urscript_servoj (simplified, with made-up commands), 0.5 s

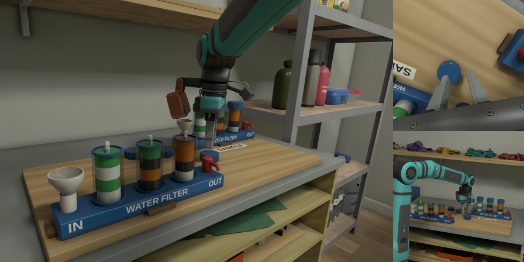R joints 29 1 108 0 71 -64, 581 -288 75, 1 0 -100, -57 82 -1, 32. Camera 144 185 267, 70 -67 -25, -68 -73 5
servoj([0.5071, 0.0167, 1.8797, 0.0057, 1.2318, -1.1155])
rq_move(181)

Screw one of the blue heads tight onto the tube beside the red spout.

servoj([0.5177, 0.0533, 1.8566, 0.0059, 1.2152, -1.2164])
